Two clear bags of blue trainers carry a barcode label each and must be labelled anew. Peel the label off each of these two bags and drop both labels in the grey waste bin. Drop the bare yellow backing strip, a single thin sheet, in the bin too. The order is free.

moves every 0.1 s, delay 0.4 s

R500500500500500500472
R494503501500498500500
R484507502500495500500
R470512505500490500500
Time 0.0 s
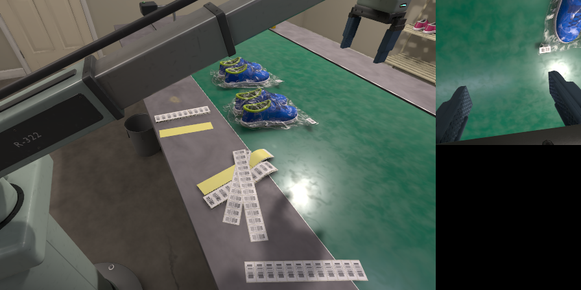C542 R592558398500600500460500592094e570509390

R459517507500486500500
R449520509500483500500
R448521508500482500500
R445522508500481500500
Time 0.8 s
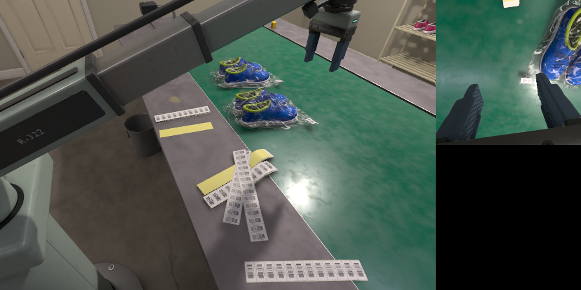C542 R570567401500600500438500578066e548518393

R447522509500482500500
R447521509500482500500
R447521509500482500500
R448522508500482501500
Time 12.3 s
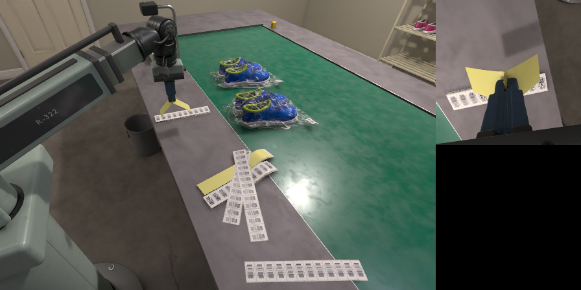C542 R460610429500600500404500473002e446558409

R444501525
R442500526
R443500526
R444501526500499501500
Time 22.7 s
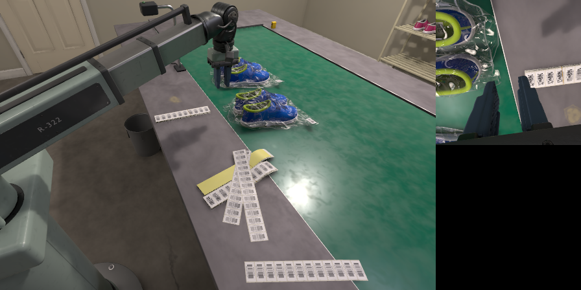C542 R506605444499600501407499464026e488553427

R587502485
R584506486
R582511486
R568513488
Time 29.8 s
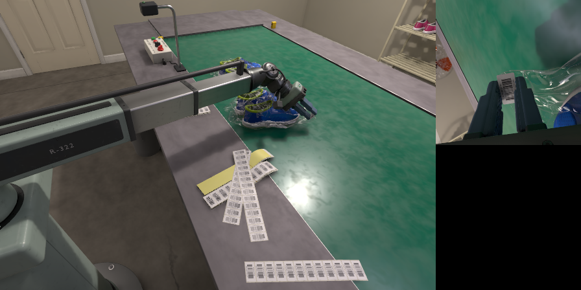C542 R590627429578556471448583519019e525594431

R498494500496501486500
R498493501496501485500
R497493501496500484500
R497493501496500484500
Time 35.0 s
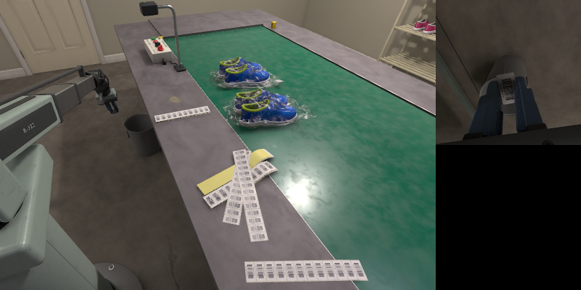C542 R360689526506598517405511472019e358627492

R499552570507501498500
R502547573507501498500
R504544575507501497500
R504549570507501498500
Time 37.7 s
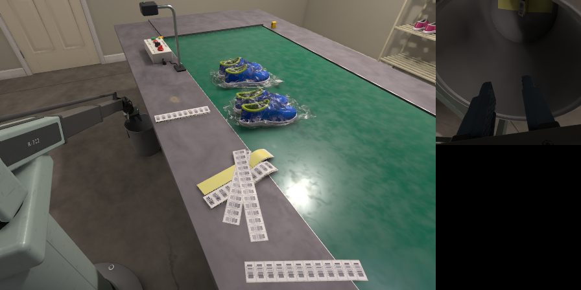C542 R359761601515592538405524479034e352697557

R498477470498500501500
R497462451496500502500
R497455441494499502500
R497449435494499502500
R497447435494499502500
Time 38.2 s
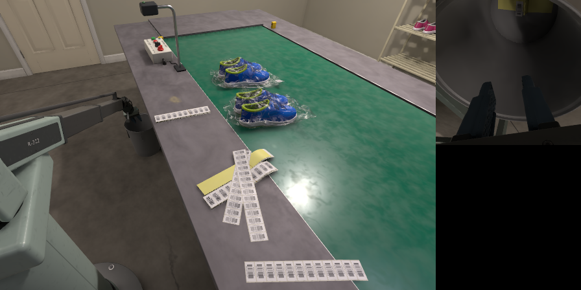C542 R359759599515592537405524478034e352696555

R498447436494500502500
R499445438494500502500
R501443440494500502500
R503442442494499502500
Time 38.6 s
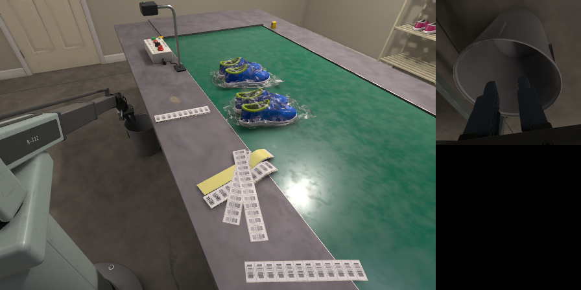C542 R358744580512594532405520476025e352677536

R505439445495499502500
R507437447495500502500
R509436449495500501500
R509435451496500501500
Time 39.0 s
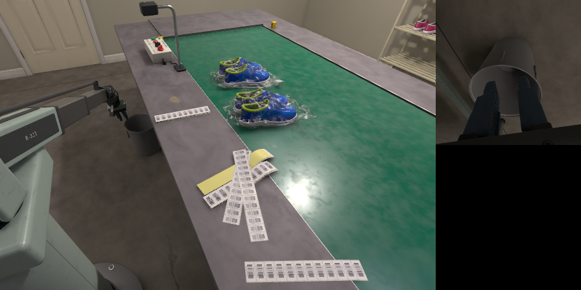C542 R357719550509597523405515474025e354654514

R510434452496499501500
R511434452496499502500
R511434452496500502500
R510433451496500501500
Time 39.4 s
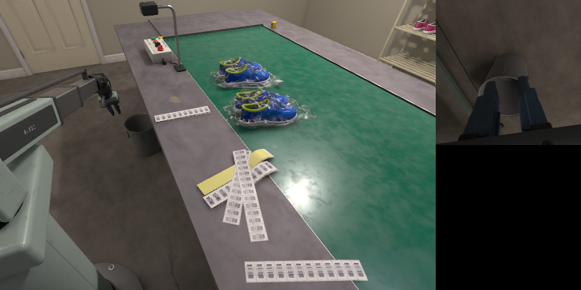C542 R359696531506598517404511473025e358630494

R510435453495500501500
R512435453495500501500
R517434454496499501500
R522436457496499501500
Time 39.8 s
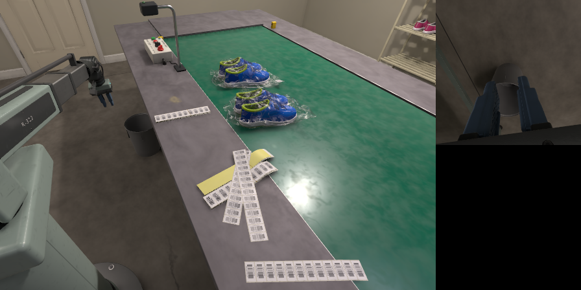C542 R364665508504599511404507472025e363604476

R535439463496498501500
R549443470496497501500
R563455483497497501500
R573465494498496501500
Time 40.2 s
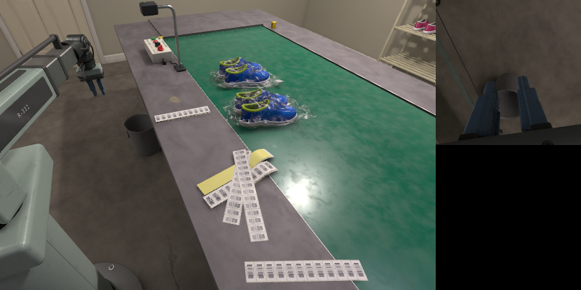C542 R369637488502600506404504471025e368581459

R577478506499496500500
R583486512499495499500
R584492517500495499500
R584494518500496499500
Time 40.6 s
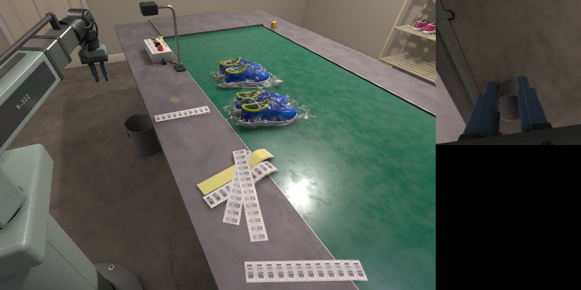C542 R387614475500600501406500467025e385561450

R584495518500497499500
R585496519500497499500
R582497518
R582499518500499499500
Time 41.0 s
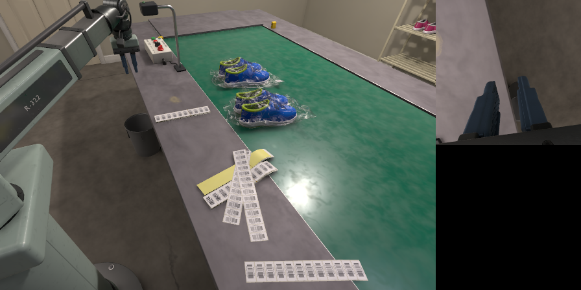C542 R415608477499600500408499462025e412555454

R583500518
R584500518
R580500517
R584501517
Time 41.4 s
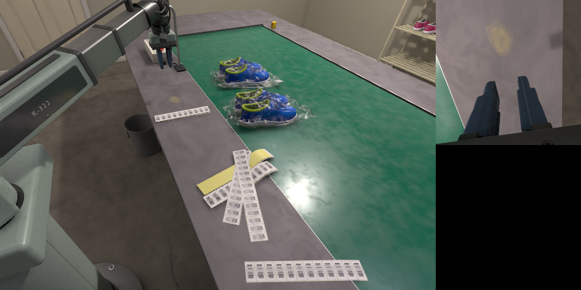C542 R453605484499600500410499457025e443553463

R581500517
R583500517
R582500517
R583501517
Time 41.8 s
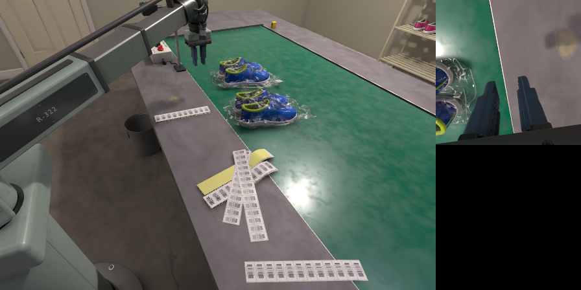C542 R483605490500600500410500457025e473552471

R581501517
R582502517
R579506516
R577511515
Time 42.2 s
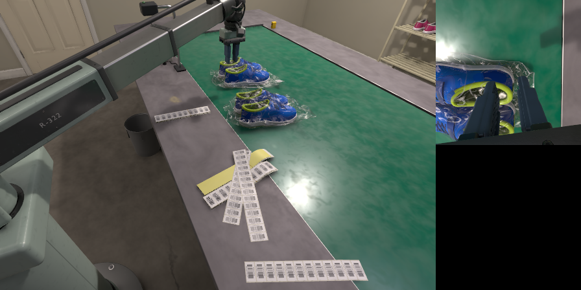C542 R521605498500600500410500457025e505551479

R564513512
R548512509
R524508505
R508503502
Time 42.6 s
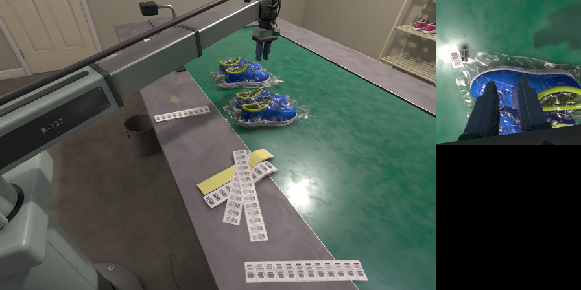C542 R555606504500600500410500457025e537552487

hold
hold
hold
hold
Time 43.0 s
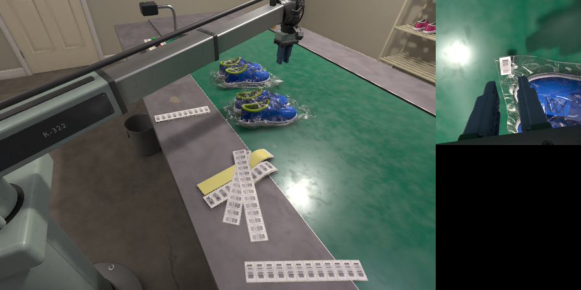C542 R575611508500600500410500457025e557556492

hold
R499499501
hold
R499500500
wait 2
R501512501500501500500
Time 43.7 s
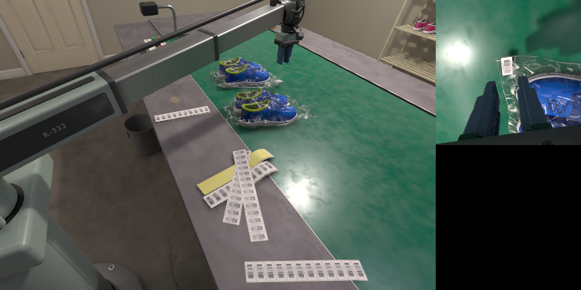C542 R575611508500600500410500457025e557556492

R501525502500502500500
R501537502500503500500
R500539502500504500500
R501535502500503500500
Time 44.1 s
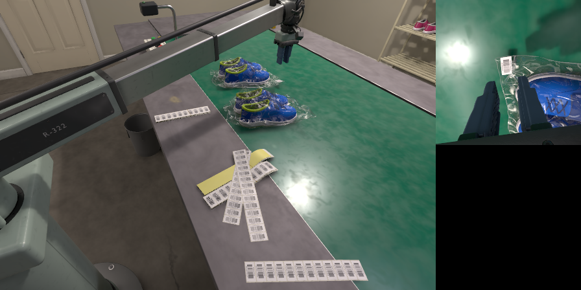C542 R575611508500600500410500457025e557556492

R500528502500502500500
R500520501500501500500
R500513500
R500511500
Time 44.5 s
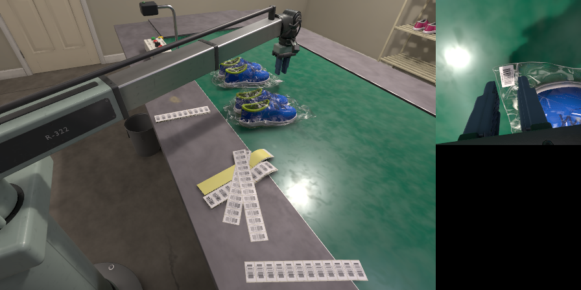C542 R575626509500600500408500461025e557568492

R500511500
R500511500
R500511500
R500510500
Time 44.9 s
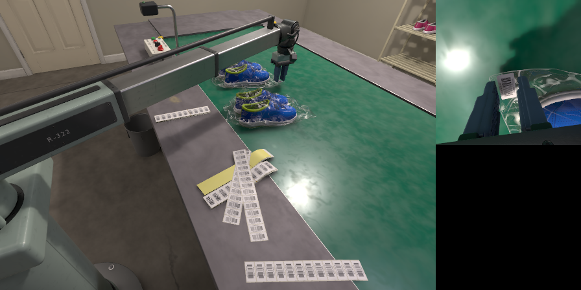C542 R576634510500600500407500462025e557576493

R500510500
R500506500
hold
hold
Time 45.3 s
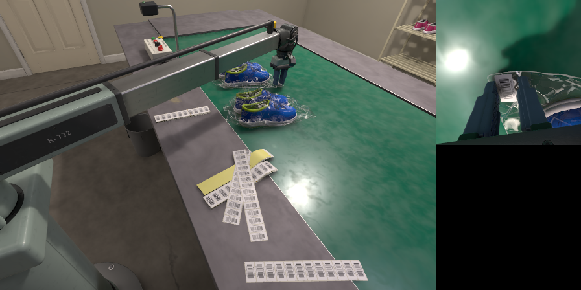C542 R576638510500600500407500462025e557580493

hold
hold
hold
R500503500500500500494
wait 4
R501503500500500499494
hold
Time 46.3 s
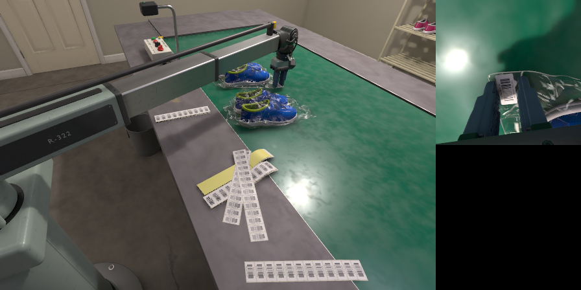C542 R575640510500600500407500462025e557582493

R501503500500500499494
hold
hold
hold
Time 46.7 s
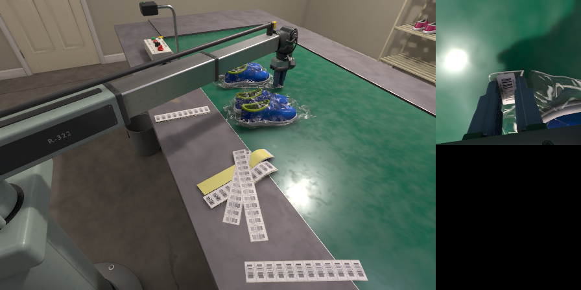C542 R575640510500600500407500462020e557582493

hold
R501500500
R501496500500501498500
R501494500501504496500
R500493500503507493500
R500491500504509490500
R500488500504511487500
R500487500503512485500
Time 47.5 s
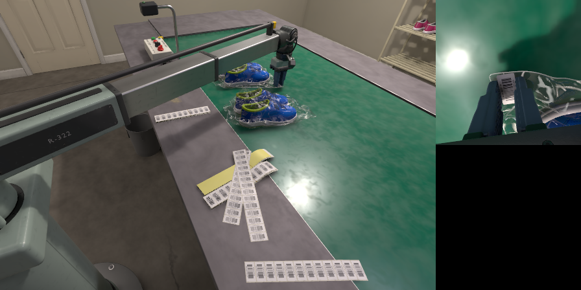C542 R575639510500600500407500462019e557582493

R500488500503512485500
R500490500503512484500
R501493500502511484500
R500495500501511484500
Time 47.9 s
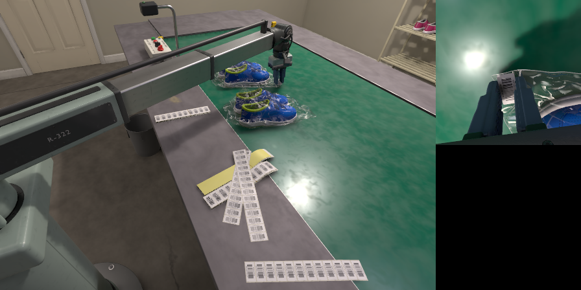C542 R576635510514599504404515475019e549579490

R500496500501512484500
R500496500500512484500
R500496500499512484500
R501497500498511484500
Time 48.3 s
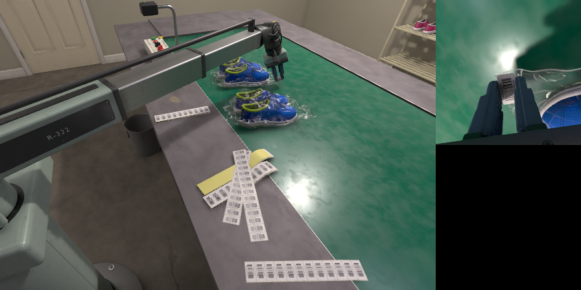C542 R576631510534594504406534490019e537578490

R501498500498509483500
R500498500497506483500
R500497500497505483500
R501496500497503484500
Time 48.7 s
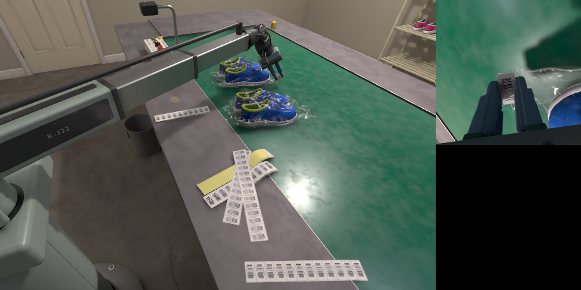C542 R575629510556582495418557507019e526582494

R501496500498501485500
R501496500498500487500
R500495500498500489500
R500494500498500490500
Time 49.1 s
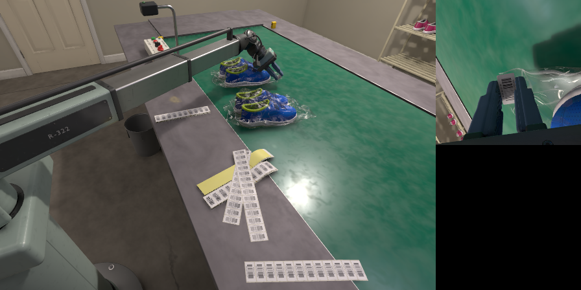C542 R576628510573566486435575512019e518589498

R499494500498500489500
R498494501497500488500
R498494501497500486500
R498494501498500486500
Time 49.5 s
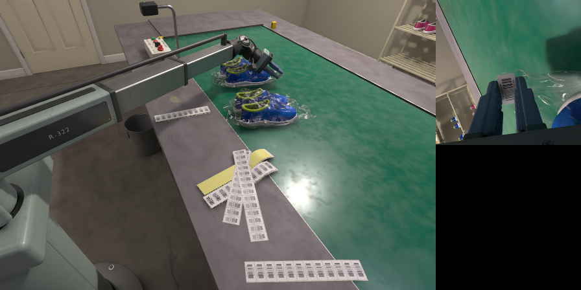C542 R576626510583553484448585510019e512595499

R497494501498500485500
R496494501497500484500
R495494501497500484500
R494495501497500484500
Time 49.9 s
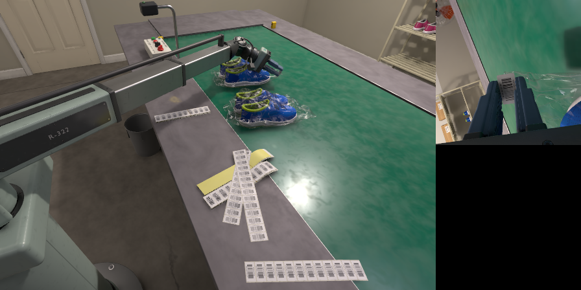C542 R575622509588543482458590508019e509596500

R495495501497500484500
R496500501497500486500
R497504500
hold
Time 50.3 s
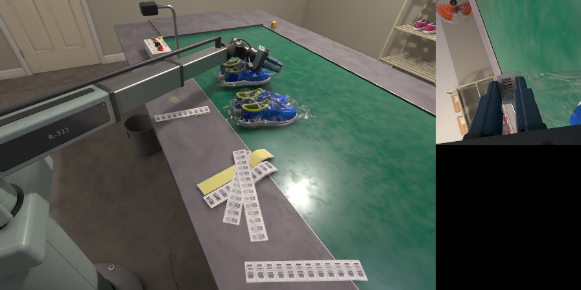C542 R575618510592534482467594506019e506598501

hold
hold
R498506502
hold
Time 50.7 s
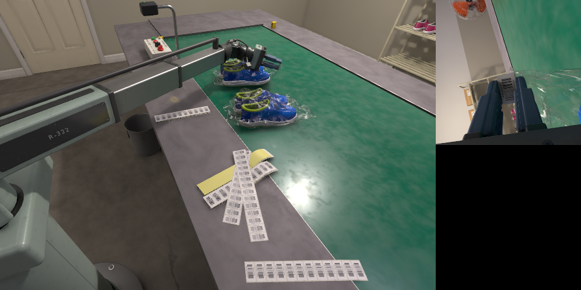C542 R574614510595524481476597504019e504599500

hold
hold
hold
R493490501499500501500
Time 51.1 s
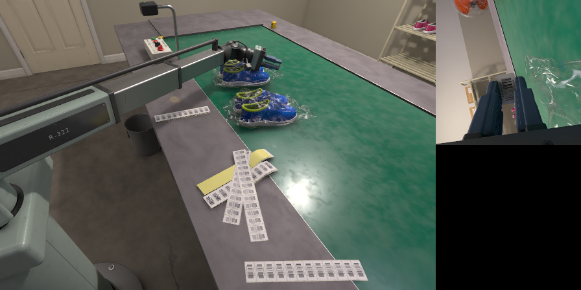C542 R573614510596522483478597503019e503600500

R485474500499498509500
R472460496498495518500
R459460493499493525500
R438471488499492526500
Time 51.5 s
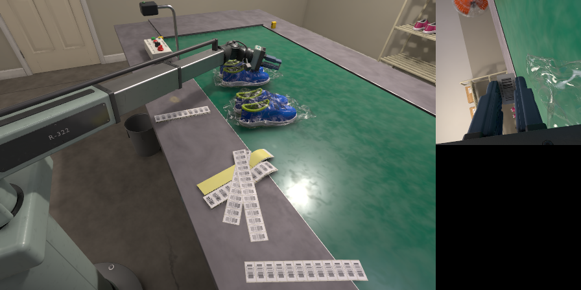C542 R573614510596522483478598503019e503600500

R425489485499492525500
R417501483498493522500
R414505482499494522500
R414508483499495521500
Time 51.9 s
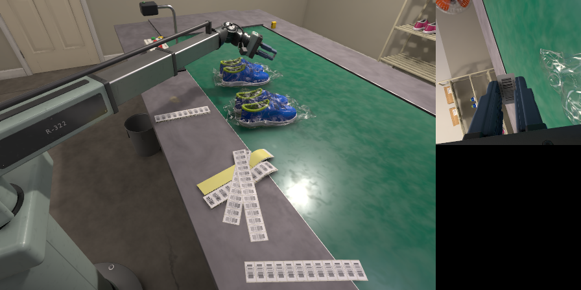C542 R563601508590542488457590500019e496578495

R412507482499494521500
R413508482498494521500
R412507481498494521500
R413506482499494521500
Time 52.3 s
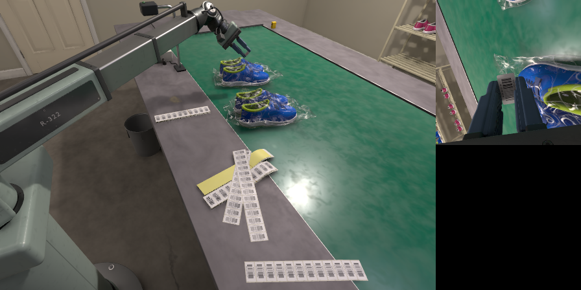C542 R530599502573569495431572493019e475562484

R413506482499495521500
R413505481499495521500
R414506482498494521500
R412506482499494520500
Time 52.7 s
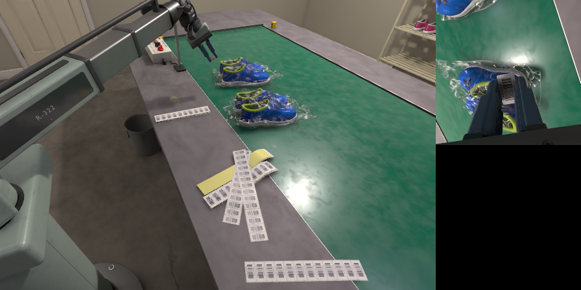C542 R498602496553585499416552486019e453556474

R413506482499496517500
R412506481499497514500
R414507481499498511500
R416507481499498507500
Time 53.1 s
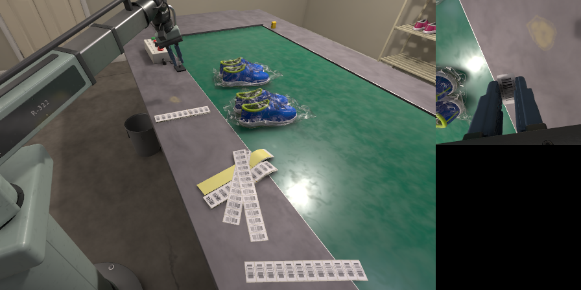C542 R458604487523597501406523476019e434553465

R418509483
R417515487500500502500
R421524494501501501500
R431537507502501500500
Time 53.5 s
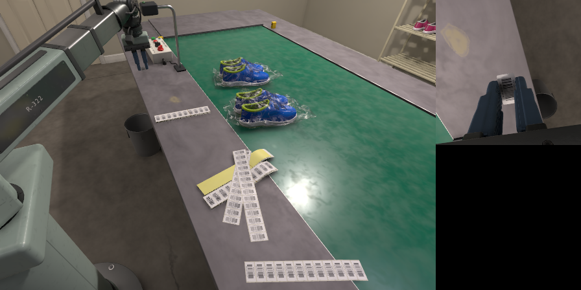C542 R422606480503600500404503471019e413554456

R441551521503501500500
R456560534504501499500
R468566543504501499500
R480569548504500499500
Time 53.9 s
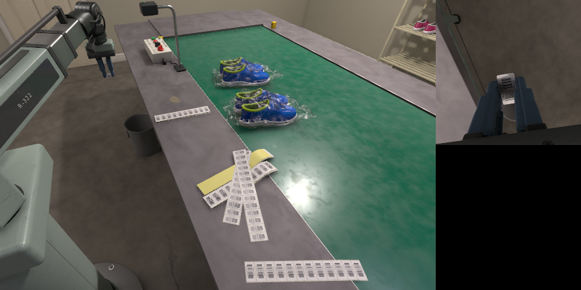C542 R392611475501600500405501470019e385560450

R487568550504500499500
R489569551505501499500
R490568550505501498500
R491568550505501498500
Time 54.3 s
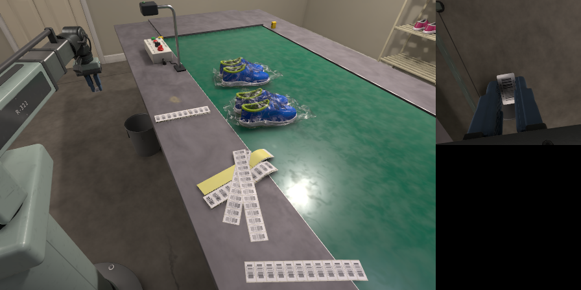C542 R368636487502600505404504471019e368579459

R490569551504500498500
R490566549504500499500
R490567550504500499500
R491566552505501499500
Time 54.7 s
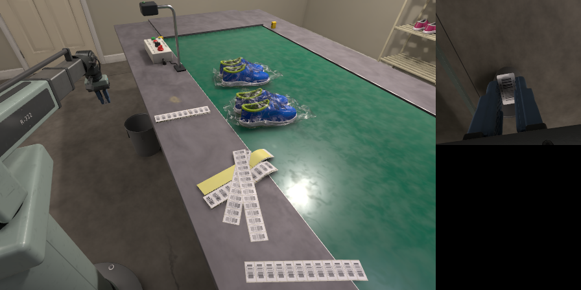C542 R363664507504599510404507472019e362604476

R492565555505501498500
R494561558505500498500
R496557561506500498500
R498552565506501498500
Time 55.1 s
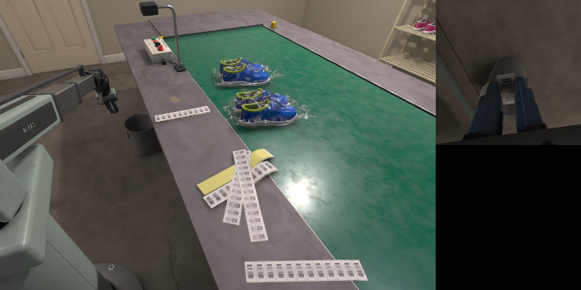C542 R359692528506599516404511473019e358629494

R500549569506501498500
R503544572507500498500
R505543572507500498500
R505549567506501498500
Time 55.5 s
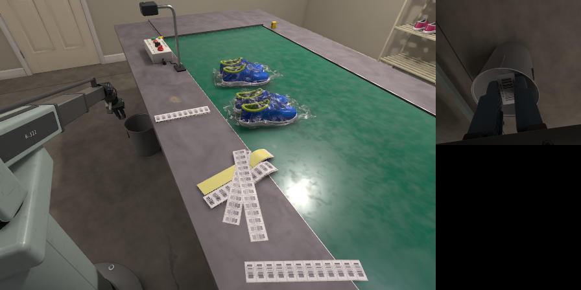C542 R357718552509597523405515474019e354654515

R504555560505501498500
R503552542
R502542524
R501524510
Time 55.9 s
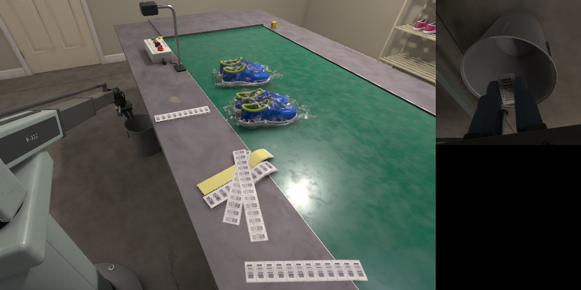C542 R358737581512594531405520476019e353674540

R501509503
hold
hold
hold
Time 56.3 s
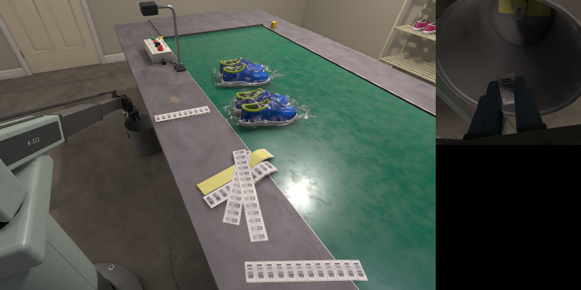C542 R359758600514592535405523478019e353695557

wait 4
R500500499500500500528
hold
R500500500
hold
hold
